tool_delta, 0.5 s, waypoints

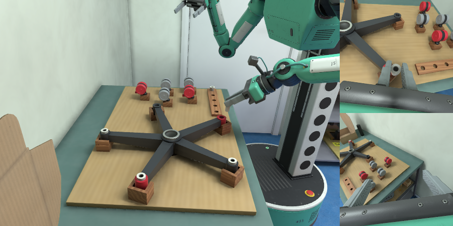R 80 195 1403, -62 46 -64, -74 -6 67, 110. L 210 404 828, -73 62 29, 36 -1 93, 21. Base. Camera 537, 1 48 88, 100 -1 0

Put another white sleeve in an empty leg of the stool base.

R500500500500500500500 L489484526500501500479 B500500500
